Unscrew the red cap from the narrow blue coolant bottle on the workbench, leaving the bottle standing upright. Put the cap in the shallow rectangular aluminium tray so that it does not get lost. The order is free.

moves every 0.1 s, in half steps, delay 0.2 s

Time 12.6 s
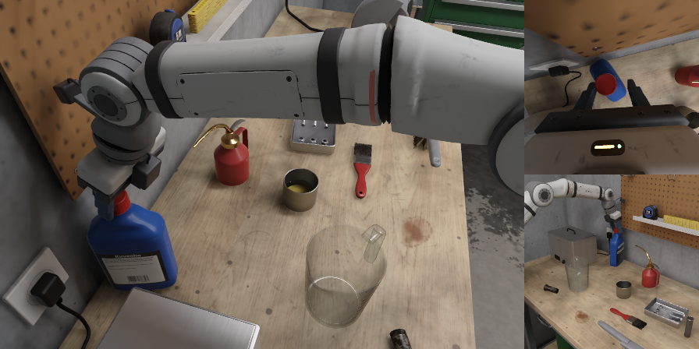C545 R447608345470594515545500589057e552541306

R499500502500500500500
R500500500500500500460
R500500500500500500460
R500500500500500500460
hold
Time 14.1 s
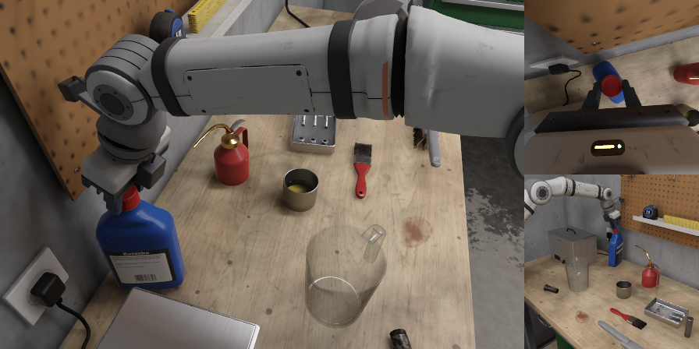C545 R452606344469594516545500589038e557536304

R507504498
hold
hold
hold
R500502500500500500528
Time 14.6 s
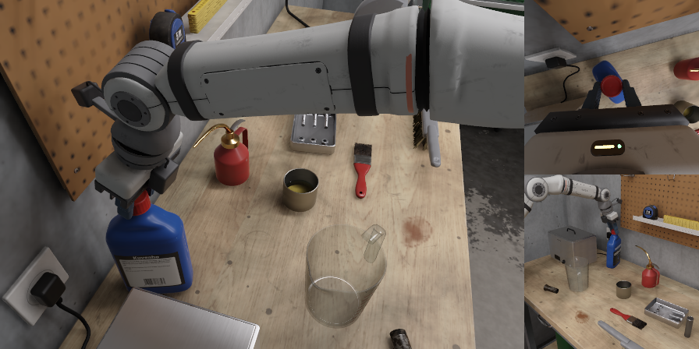C545 R454608343470594516545500589038e558534304

hold
hold
hold
hold
hold
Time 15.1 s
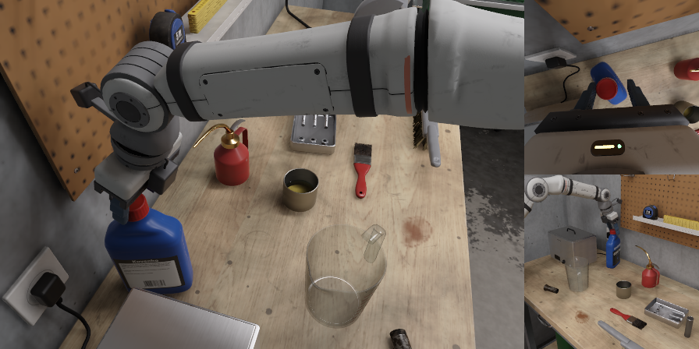C545 R454608343470594516545500589065e558534304

R501500498497516497500
R501500496492552491500
R500500492487586486500
R498500491484604485500
R498500491479608488500
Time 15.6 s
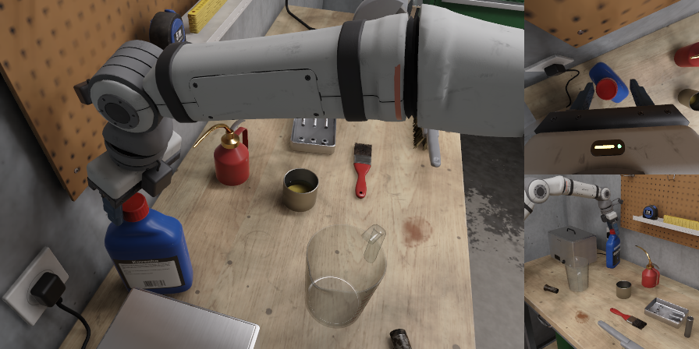C545 R454608343480596519570501571066e553539303

R501500496477608491500
R502500499481590494500
R502500501488552497500
hold
hold
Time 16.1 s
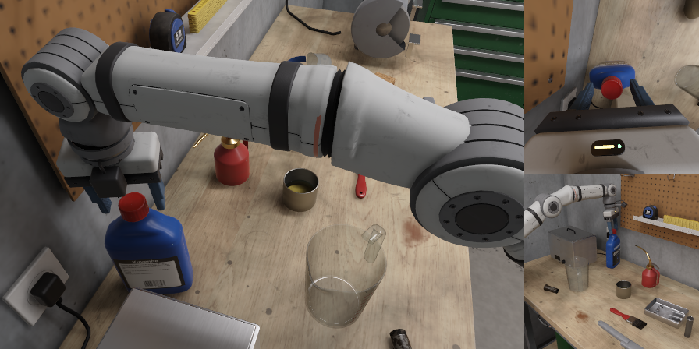C545 R454608342500599511600500500066e542556307

R501498498500500500500
hold
hold
R501500496500500500489
R502500494500500500460
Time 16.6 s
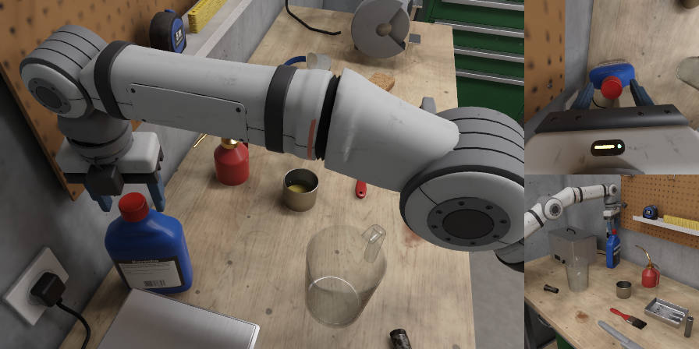C545 R454608342500599511600500499066e542557307

R502500494500500500460
R501500498500500500460
R500500500500500500460
R500500500500500500461
hold
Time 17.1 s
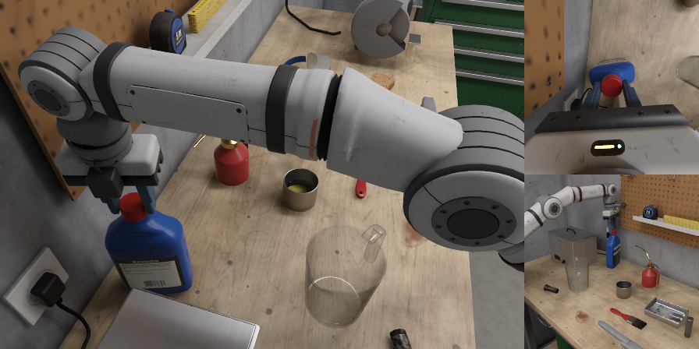C545 R454608341500599511600500499038e542557306

R502502501
R499512502
R499524502
R498534501499496498500
R498542501499494498500
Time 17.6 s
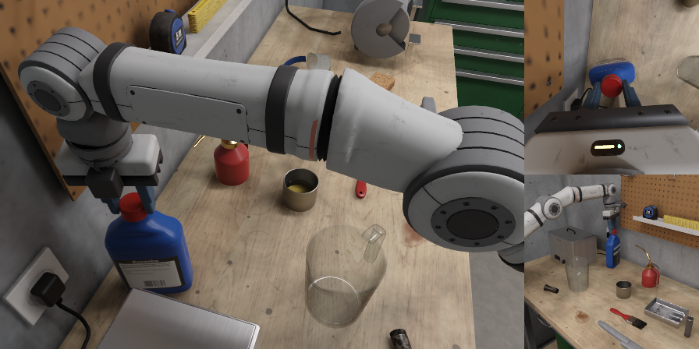C545 R454608341500599511600500499038e542557307

R497546503497486497500
R497548503497480497500
R496550505499474498500
R496552505499470496500
R496552505497462495500
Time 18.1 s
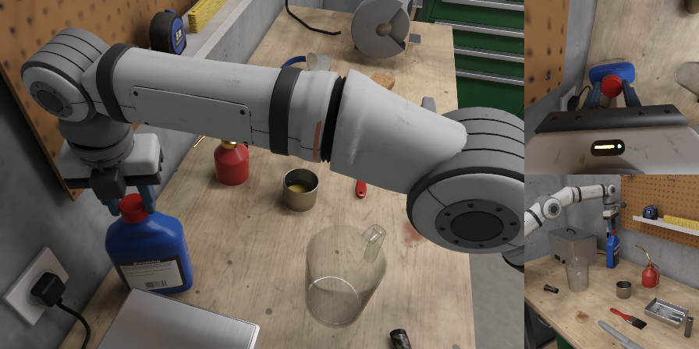C545 R454608340499599511599500510038e542556306

R494554507497454497500
R494554507497440497500
R494554507497426495500
R494552507497406495500
R495552505497392497500
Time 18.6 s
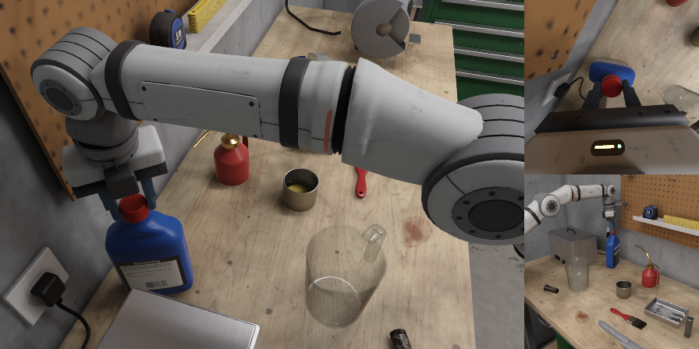C545 R454608340495599509586500551038e544553307

R495550505497384497500
R495550505499382496500
R495548505499380496500
R495546505499380496500
R495546505499382498500
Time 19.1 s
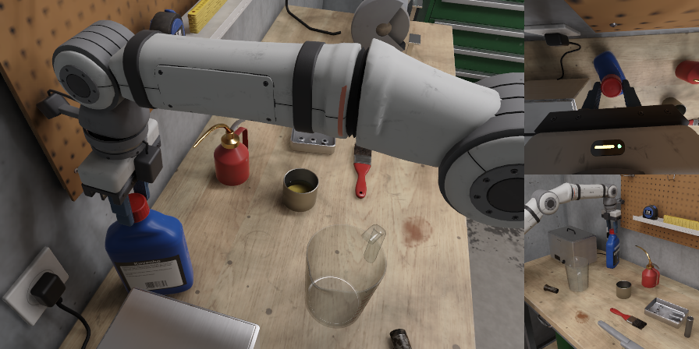C545 R454607340490599501506500600038e546550309

R495544505499382498500
R495542505499382496500
R495538503501388498500
R497524503500426500500
R499508504500468500517
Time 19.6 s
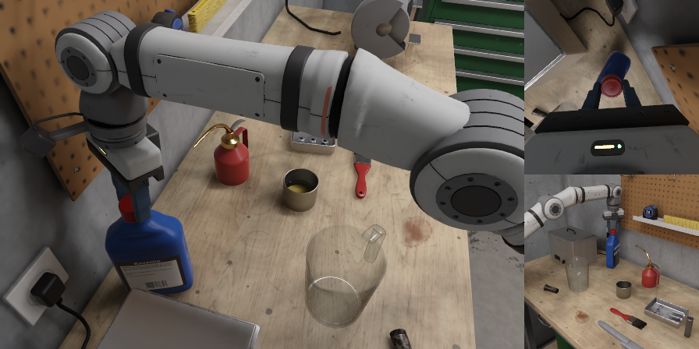C545 R454607340493599492425500566038e544556312

R499506504
R499504502
hold
hold
hold
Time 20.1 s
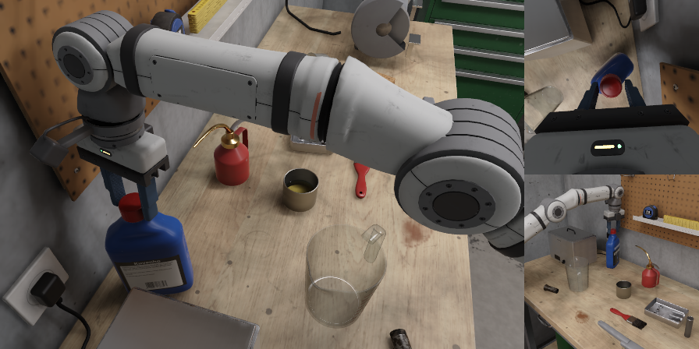C545 R454608341495599490412500548055e543559312

R500500500500506500500
R498500499500542500500
R500500500500580500500
R502498501500602500500
R502498501500606500500
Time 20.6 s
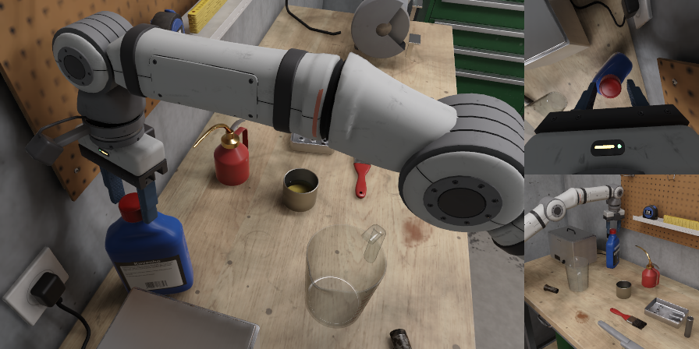C545 R454608341493599492428500569055e545555312

R500500500500608500500
R500500500500608500500
R500498500500608500500
R500498500500608500500
R500500500500608500500
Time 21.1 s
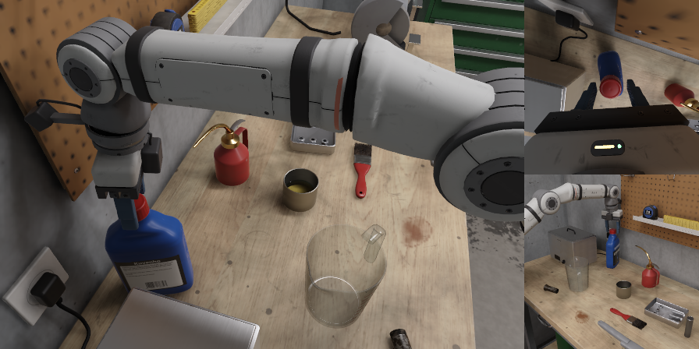C545 R454607341490599501513500599055e547549308

R500500500500608500500
R500498500500608500500
R500500500499608502500
R500498500499608502500
R502500501500600500500
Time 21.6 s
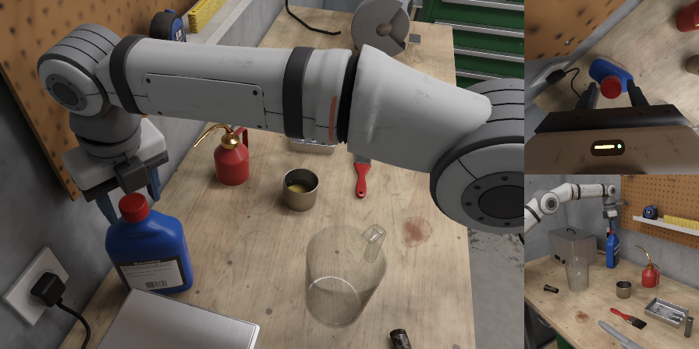C545 R454607341494599509582500557055e546550307

R500500500500566500500
R501502498500528500500
hold
R502498501
hold
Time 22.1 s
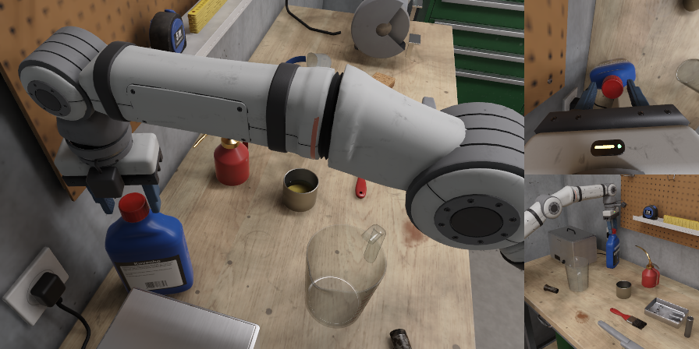C545 R454607341500599511600500502055e543555306

hold
R503500497
R505498495500500500460
R505498497500500500460
R502500499500500500460
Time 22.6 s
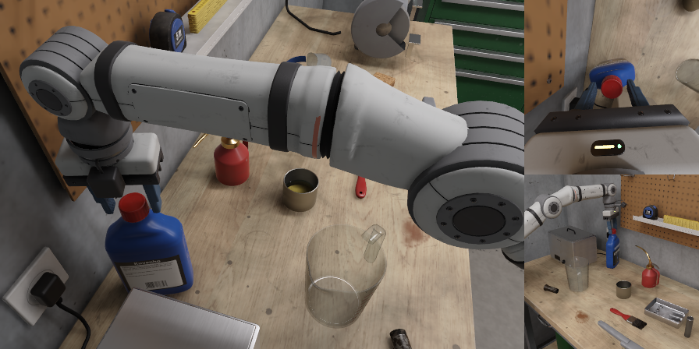C545 R454607340500599511600500503053e543554306

R500502500500500500460
R500502500498500499490
R502502501498500499490
R502500501500500500490
R502494501
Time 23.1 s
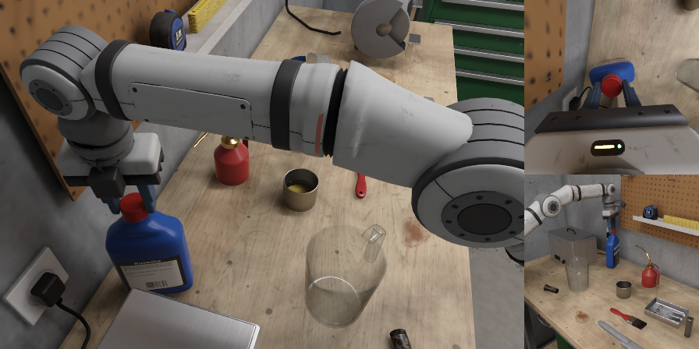C545 R454607340500599511600500503038e543554306

R501488504
R499486510
R500488515
R501498511
R501508504
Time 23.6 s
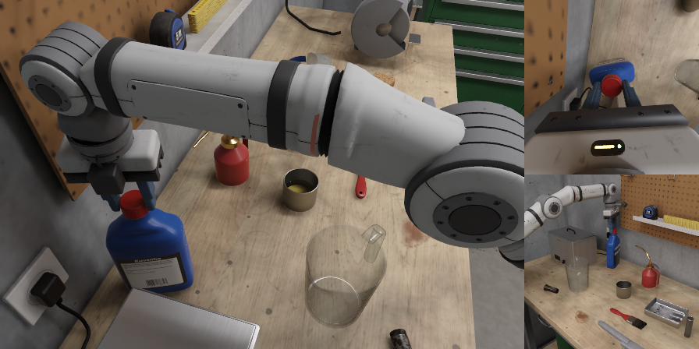C545 R454606342500599511600500503038e542556307

R502506501
hold
hold
R500520500499494498500
R498530499499482498500
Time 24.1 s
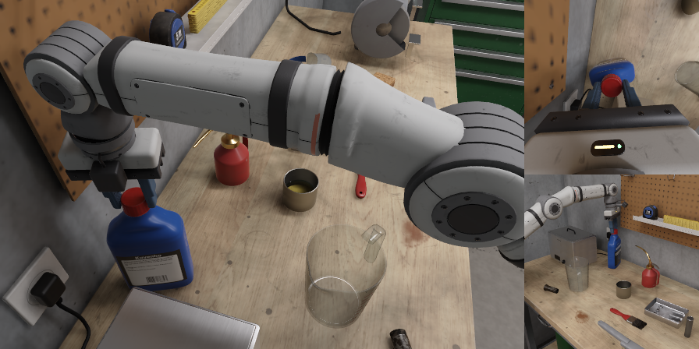C545 R454607343499599511600500503038e542556307

R498532501499450498500
R499530502497418497500
R499530502497398497500
R500528500499394498500
R500526500499392498500
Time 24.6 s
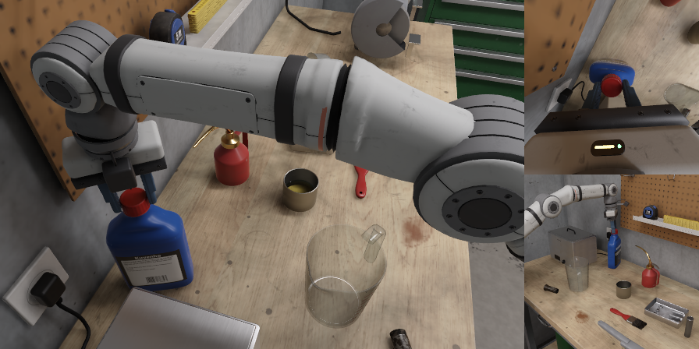C545 R454607343496599510591500541038e543554307

R500526500499392498500
R500526500499394498500
R500526500499394498500
R500526500499392498500
R500526500499392498500
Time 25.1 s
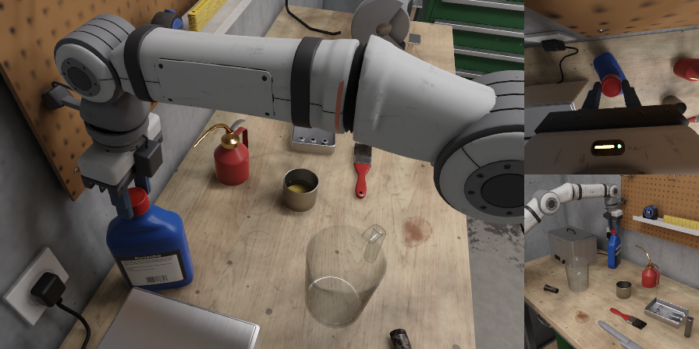C545 R454607343489599502514500599038e547550309

R500528500499392498500
R500528500501394498500
R500528500501392498500
R500526500501400498500
R500514500501434498500
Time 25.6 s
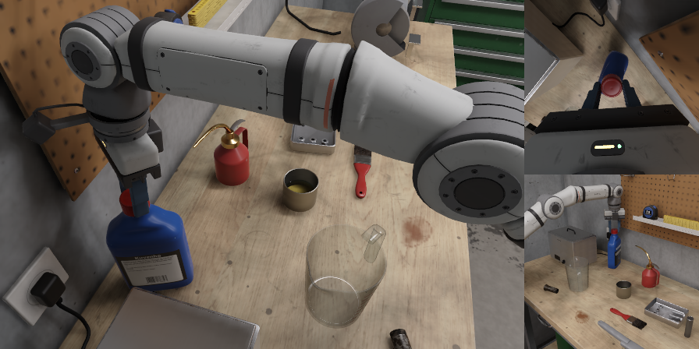C545 R454607343492599493430499571038e544556313

R502500501501470498500
R502486501
R502474499
R502478499
hold
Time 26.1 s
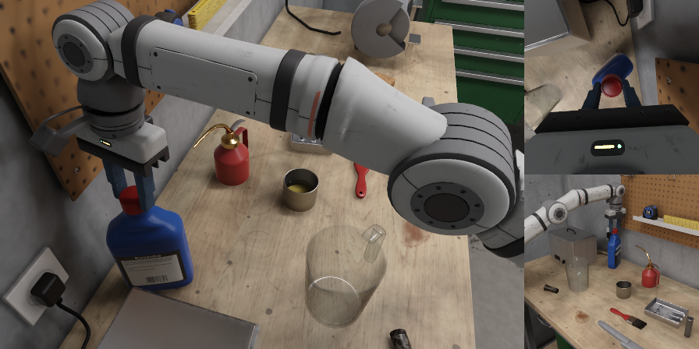C545 R454604343495599491412500547038e542561314

hold
R500488500503502505500
R504478499503502511500
R528470498505498512500
R554476501505496510500
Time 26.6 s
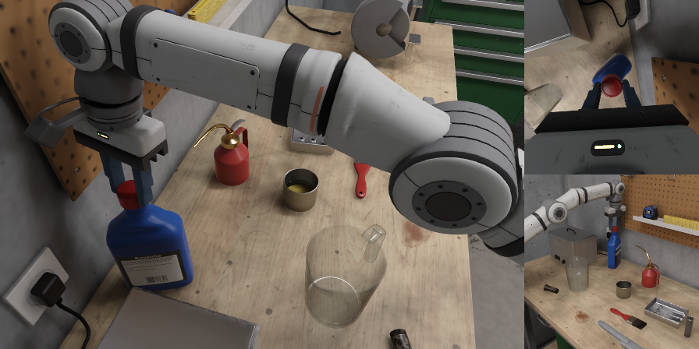C545 R454601343492599492412496548038e545556313

R574488519505496505500
R583502538501494502500
R590512557501494498500
R594514564501494498500
R595514569502492499500
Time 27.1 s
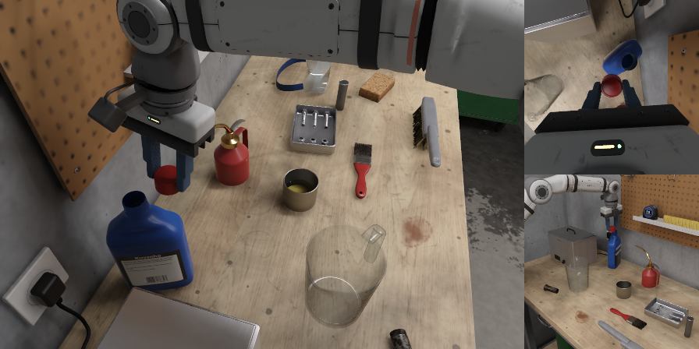C545 R471599349487599494411491544038e562533311

R591518574502492499500
R578528583503492497500
R566536590503492497500
R558540596503490497500
R553542596502490499500
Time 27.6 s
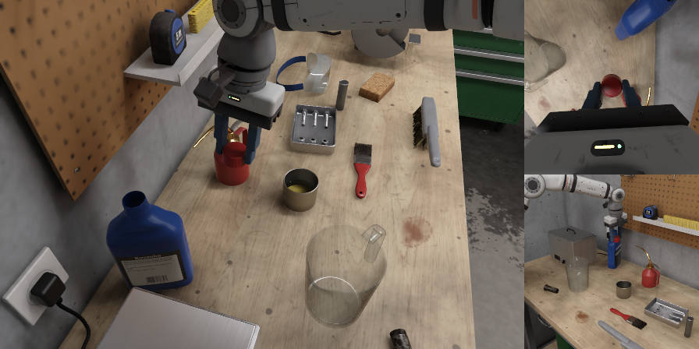C545 R492605368489599495408491538038e573528318

R551542598502490499500
R551544598502490499500
R551544598502490499500
R551544598504490499500
R549544597505490497500
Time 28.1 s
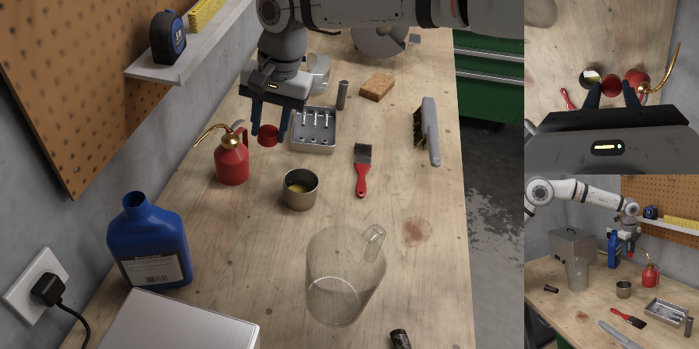C545 R506616393490599495405492529038e575534331

R549544597503492497500
R549544597502492499500
R550544600502492499500
R551542598502492499500
R547544597502492499500
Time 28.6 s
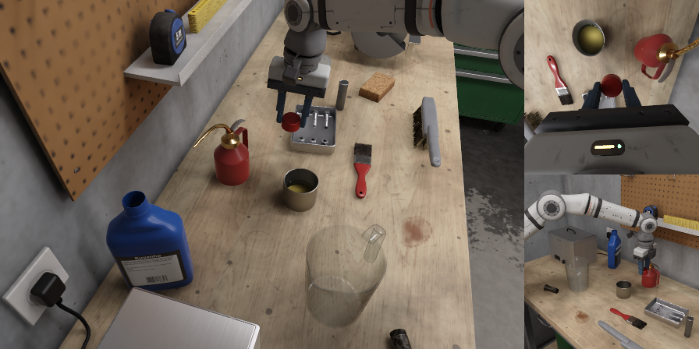C545 R518627417492600497402493521038e577547346

R543546596502494499500
R541546589502496499500
R532538576
R525528557502498501500
R515518535
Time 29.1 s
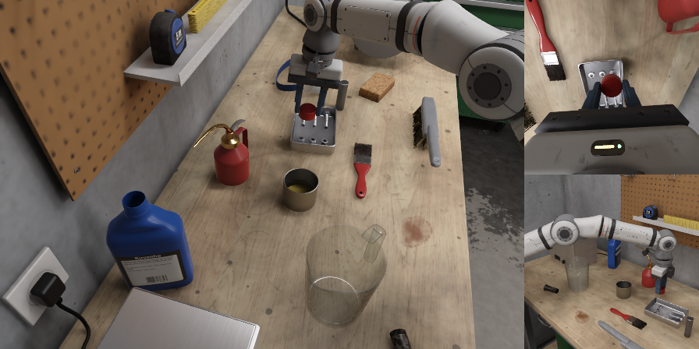C545 R529638440494600498402494516038e579568361

R509510519
R502504507
hold
hold
R502518501
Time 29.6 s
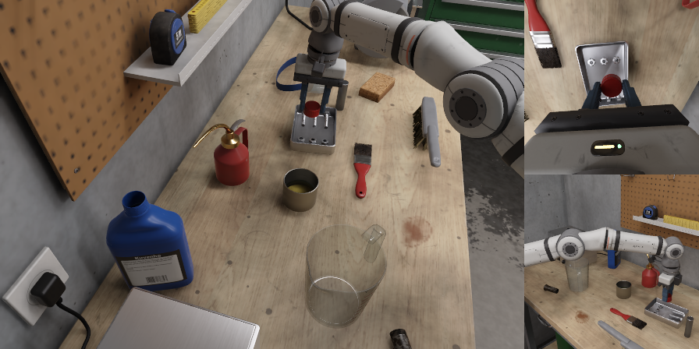C545 R531641445493600498401494516038e580577365

R501538502498502499500
R503556503
R501558502
R502550501
R500540500
